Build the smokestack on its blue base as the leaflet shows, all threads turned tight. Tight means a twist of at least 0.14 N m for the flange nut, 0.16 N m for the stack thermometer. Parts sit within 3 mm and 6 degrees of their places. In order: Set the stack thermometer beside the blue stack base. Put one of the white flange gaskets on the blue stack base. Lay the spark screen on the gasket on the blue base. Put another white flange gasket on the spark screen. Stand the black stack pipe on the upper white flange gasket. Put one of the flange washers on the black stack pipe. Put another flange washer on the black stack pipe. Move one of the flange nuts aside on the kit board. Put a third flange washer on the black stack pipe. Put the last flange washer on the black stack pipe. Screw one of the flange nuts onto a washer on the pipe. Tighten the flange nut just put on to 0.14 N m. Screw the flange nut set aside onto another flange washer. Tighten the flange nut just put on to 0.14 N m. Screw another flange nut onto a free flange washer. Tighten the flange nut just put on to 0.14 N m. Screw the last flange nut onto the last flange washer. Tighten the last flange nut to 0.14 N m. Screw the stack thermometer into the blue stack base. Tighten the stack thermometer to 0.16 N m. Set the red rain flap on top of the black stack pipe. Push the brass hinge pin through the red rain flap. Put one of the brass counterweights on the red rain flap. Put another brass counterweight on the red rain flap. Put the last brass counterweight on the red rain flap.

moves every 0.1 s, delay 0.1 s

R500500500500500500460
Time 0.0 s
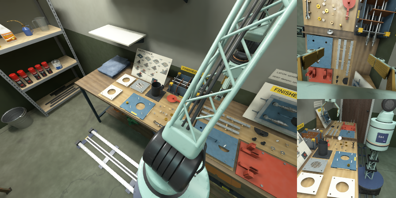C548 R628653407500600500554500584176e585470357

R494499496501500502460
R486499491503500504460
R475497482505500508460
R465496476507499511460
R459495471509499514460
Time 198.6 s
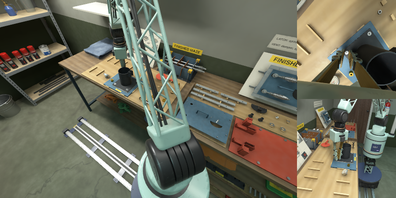C548 R451656462500600500515500401019e480484389

R504491500500498500500
R508484501500493500500
R513485501500480500500
R515494501500468500505
R519499501500462500500
R522499500500462500500
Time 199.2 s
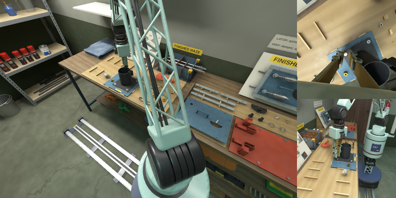C548 R457651463500600500547500412019e485481386

R524500499500462500500
R524500496500462499500
R522500494500462499500
R517499493500462499500
R516499492500461499500
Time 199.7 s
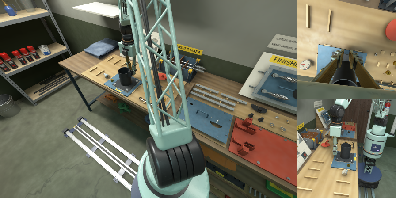C548 R469651461499600500593501462024e492478386

R516500489500460499500
R517500488499460499500
R517500486499460499500
R518499486500460500500
R519499485500460500500
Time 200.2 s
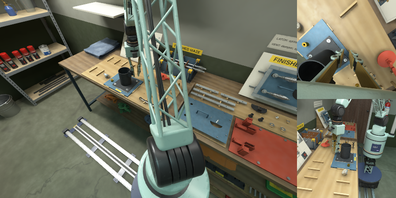C548 R477651455500600500594500534024e497474382

R518500487500461499500
R518501486499460499500
R518500486499460499500
R519499486499460499500
R517499486500460499500
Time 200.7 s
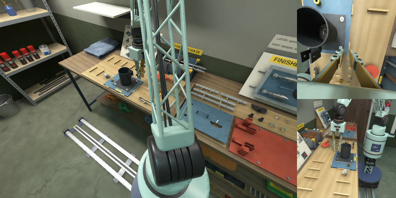C548 R486651449499600501554500584024e501472380

R517500486500461499500
R515500488499462499500
R512501492499464499500
R508505494499475500500
R506509494
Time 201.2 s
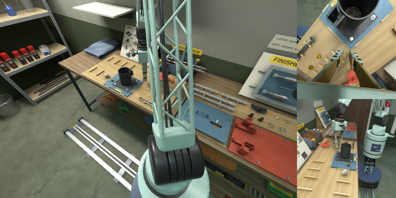C548 R494651443500600501486499599024e506469377

R505510497
R503506498500500499500
hold
R500501499
hold
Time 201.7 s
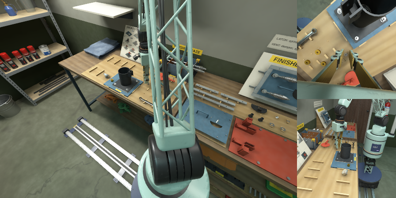C548 R497654441500600500477500597024e506470379

hold
hold
R509508502500503500500
R516515503500505500500
R514519503
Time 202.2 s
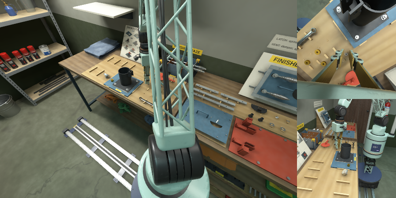C548 R500658441500600500480500598024e508472381

R505516501
R500510500
hold
hold
R500500500500501500476
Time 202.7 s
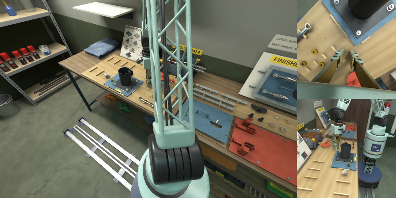C548 R501662442500600500481500598024e508475385

hold
R500500500500500500500
hold
hold
hold
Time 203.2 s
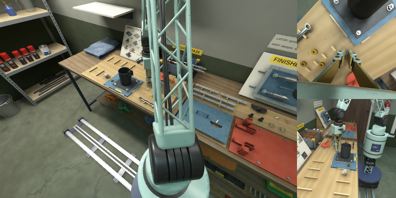C548 R501662442500600500482500598012e508475385

hold
hold
R497490501
R493481502500497500500
R489481501500484500500
R486489502500471500500
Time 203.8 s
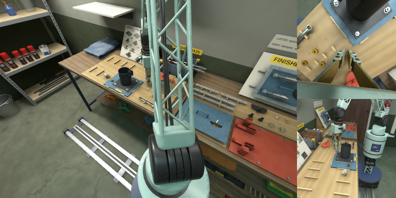C548 R499657442500600500478500598012e507471381

R481493504500463500500
R478492504500462500500
R477493504500462500500
R477493504500462501500
R477492504500462501500
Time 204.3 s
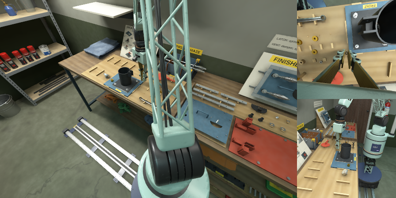C548 R490653444501600500427501568012e502471379

R478492504500462501500
R481494503500463501500
R486497502500467501500
R490503502500480501500
R493508502500493500500
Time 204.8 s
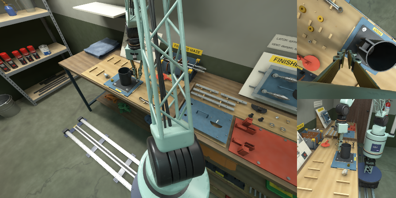C548 R479650445501600500400501503012e496471378

R495508501
R497504500500500500500
hold
hold
hold
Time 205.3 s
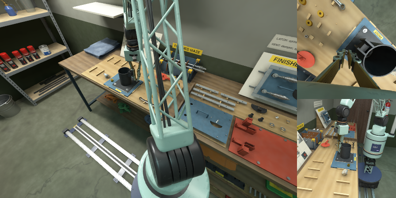C548 R477653446501600500400501501012e495472379

R500500500
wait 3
R500501500
R501502500
R501503500
R501504499
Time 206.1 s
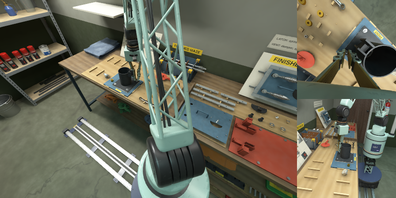C548 R478653446501600500400501501012e495473380

R500505500
R500505500
R500500500
hold
hold
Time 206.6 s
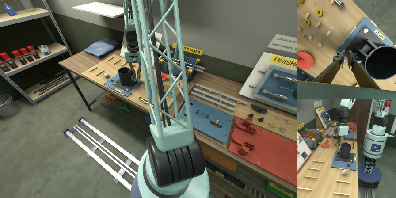C548 R478655445501600500400501501012e495473380

hold
hold
hold
hold
R500501500
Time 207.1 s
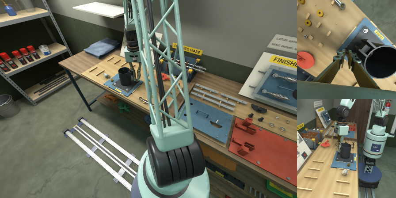C548 R478654445500600500400500501012e495473380

R500502500
hold
R500502500
hold
R501502500
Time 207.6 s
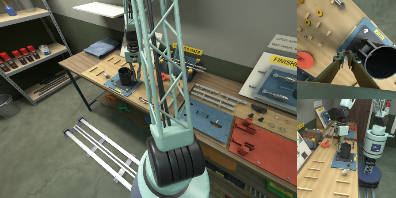C548 R478655445500600501400500501012e495473380

R500502500
R500503500
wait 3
R501502500
hold
R500503499
R499502499
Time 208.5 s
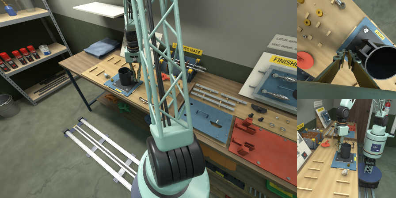C548 R478655446500600500400500501012e495473381

R499502501
R500502501
R501503501
hold
R502502500
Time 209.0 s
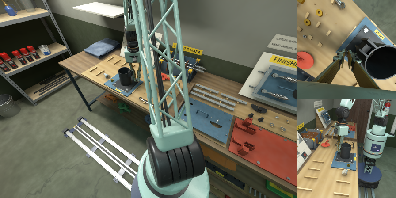C548 R478655446500600500400500501012e495473381

hold
R502502500
R502502499500500500500
R502502498
hold
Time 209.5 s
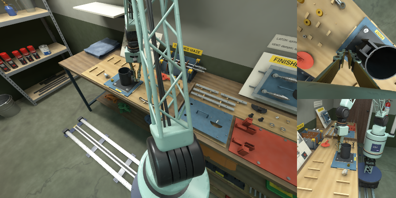C548 R478655445500600501400500501012e495473381

R502503498
R501503497
R500502498
R499502498
R498503499
R498503500
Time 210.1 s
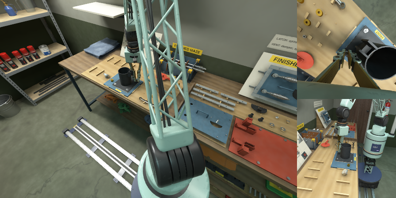C548 R477655445500600501400500501012e495473380

hold
R499502501
hold
hold
R498502500
R497503501
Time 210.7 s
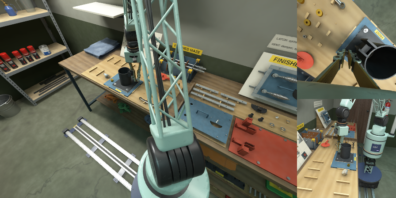C548 R477655446501600500400501501012e495473381

hold
R497502502
R499502502500500500500
R500502501499500498500
R501503501498500497500
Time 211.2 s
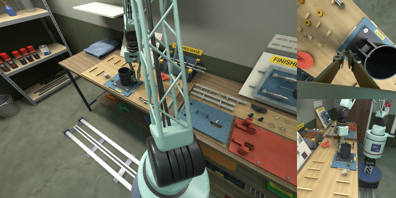C548 R477655446501600500400501501012e494474381

R501502500498500498500
R501500499
R502499499
R501500498
hold
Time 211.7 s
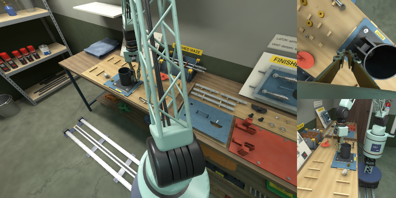C548 R478655446503600498400503501012e494474382

R501502499
R502503499
R502503499
hold
R502503497
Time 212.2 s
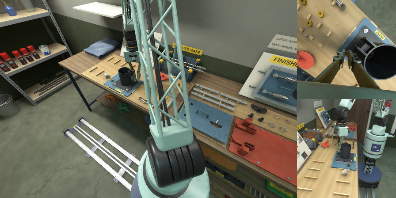C548 R477655446503600498400503501012e494474382

R503503497
hold
R502502497
R500502498
R500503499498499499500
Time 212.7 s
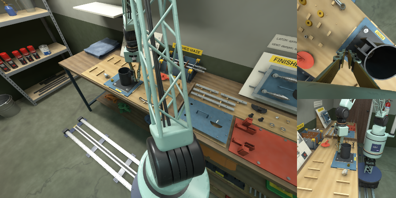C548 R477655445503600498400503501012e494474381

R500503499
R500502500
R500500500
hold
hold
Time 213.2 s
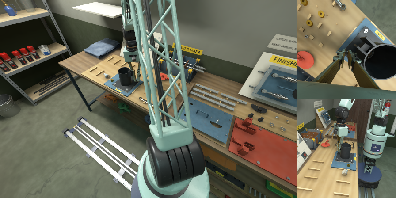C548 R477655446504600496400504500012e493475382

R500501500
R500502500
R500503500
hold
R499502501
hold
R499502502
R499503503
hold
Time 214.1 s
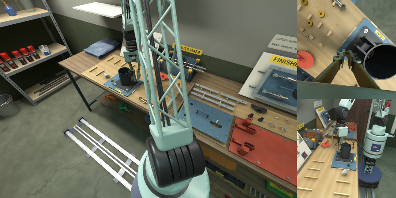C548 R477655446504600496400504500012e493475383

R498502504
R499501503
R500500502
R500498500
R501499499
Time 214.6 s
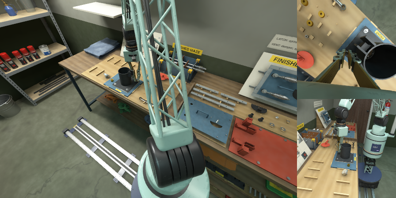C548 R477655446504600496400504500012e493475382

R501500498
R501503499
hold
R501503499
hold
R500503499
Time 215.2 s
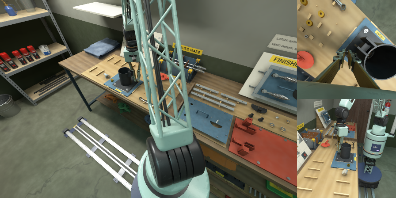C548 R477655446503600497400503500012e493475382

R500502500
hold
R499502500
R500503500
R501502501
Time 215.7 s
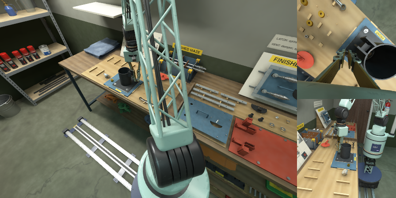C548 R477655446504600496400504500012e493475382

R502502501
R502502501
R503502501
R504502501
hold
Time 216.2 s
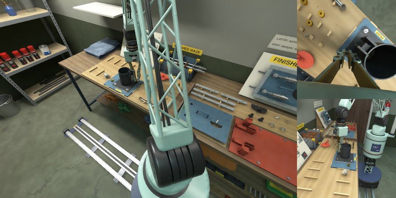C548 R478655446503600496400503500012e494475383

R503502500
R501500500
R499499499
R498499499
R497501499
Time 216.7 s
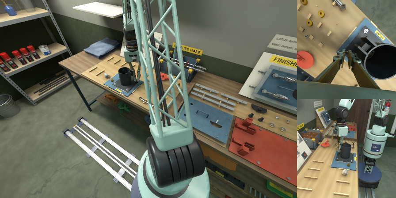C548 R477655446503600496400503500012e493475382

R498502499
R499503499
hold
R500503499
R500502500
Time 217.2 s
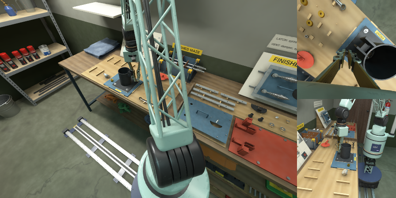C548 R477655446504600497400504500012e493475382

R501502500
R501502500
R501503500
hold
R501502499
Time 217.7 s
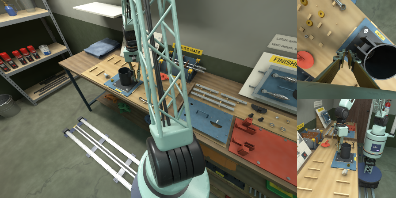C548 R477655446504600496400504500012e493475382

R502502498
hold
R502502497
R502502495
hold
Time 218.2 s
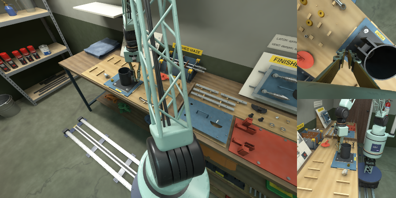C548 R478655446503600497400503500012e494474382

hold
R501503497
R500503498
R499503500
R498503501
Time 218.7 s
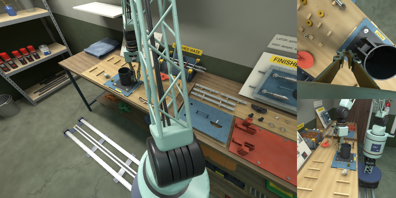C548 R477655446503600497400503500012e493475382

R498503502
hold
R499503502
R500502501
R500501501
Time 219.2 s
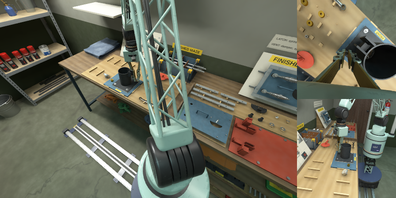C548 R477655446504600496400504500012e493475383

R501499500
R501498499
R501500499
R501502499
R501503499
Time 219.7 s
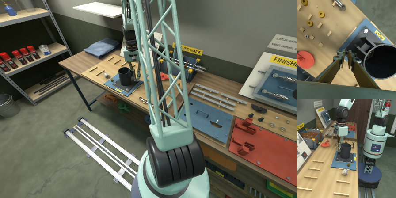C548 R477655446504600497400504500012e493475382

R501502499
hold
R500503499
hold
R500502499
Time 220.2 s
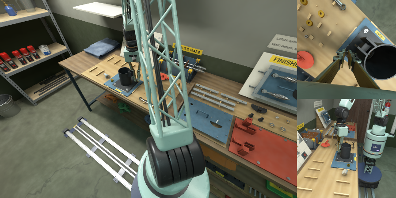C548 R477655446503600497400503500012e493475382

R500502498
hold
R499502497
R498502497
R498503496
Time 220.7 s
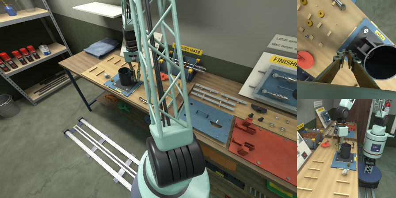C548 R477655445504600497400504500012e493475382

R498502496
R499501497
R499500499
R500499500
R501500501
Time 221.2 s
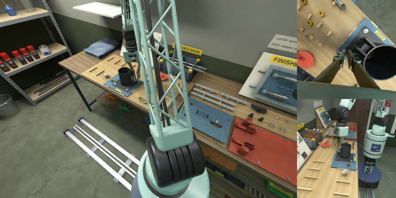C548 R477655446504600497400504500012e493475382

R501501501
R501503501
hold
hold
hold
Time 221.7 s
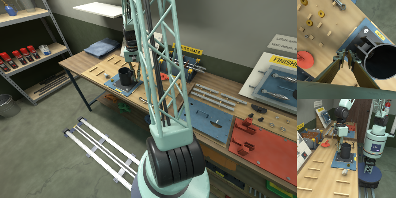C548 R477655446504600496400504500012e493475382

R500503500
R500502500
R499502499
R499502500
R499502501
hold
R498503501
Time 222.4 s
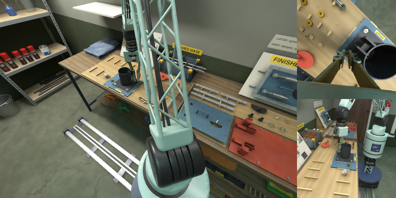C548 R477655446504600496400504500012e493475383

R497503502
R497502503
hold
R498501503
R499500502
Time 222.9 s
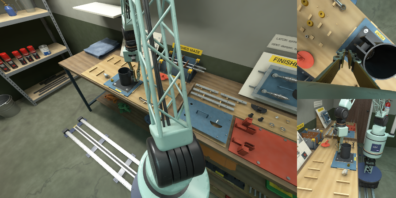C548 R477655446504600495400504500012e493475383

R501498501
R502499499
R502501499
R501503499
R501503499
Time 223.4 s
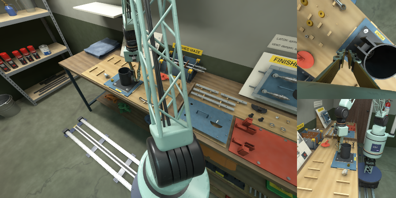C548 R478655446503600497400503500012e494475382

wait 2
R500503500
R499502500
hold
R499503500
R500503501
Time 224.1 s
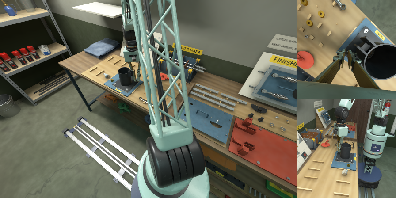C548 R477655446504600496400504500012e493475382

hold
hold
R500502501501517499500
R500502501501533498500
R500502501501541498500
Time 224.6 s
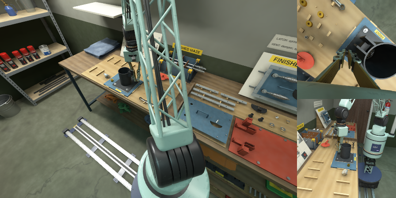C548 R477655446504600496401504516012e493475383

R500503501502542499500
R500502501502542498500
R500502501502542497500
R500502501502542497500
R500502501502542498500
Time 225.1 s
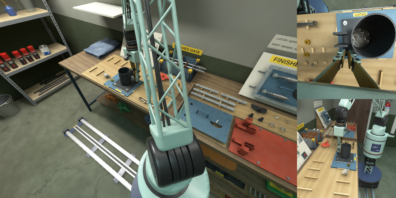C548 R477655446504600496439506579012e493475383

R500502501502542498500
R500502501502542498500
R500502501502542498500
R500502501502542498500
R500502501502542498500
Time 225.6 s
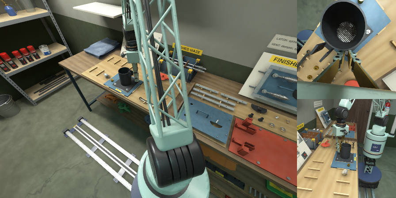C548 R477655446503600496510504599012e493475383

R500502501502542498500
R500502501502542498500
R500502501502542498500
R500502501502542498500
R500502501502542498500
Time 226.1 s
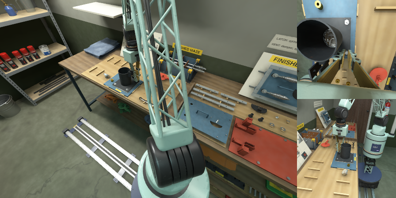C548 R477655446504600496576500565012e493475383

R500502501502542498500
R500502501502542497500
R500502501502542497500
R500502501502542498500
R500502501502542498500
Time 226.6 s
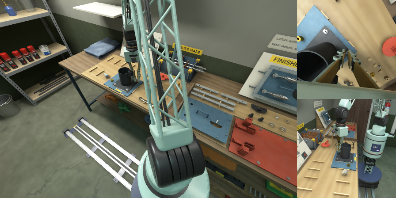C548 R477655446504600495600496495012e493475383

R500502501502542498500
R500502501502542497500
R500502501502542497500
R500502501502542497500
R500502501502542498500
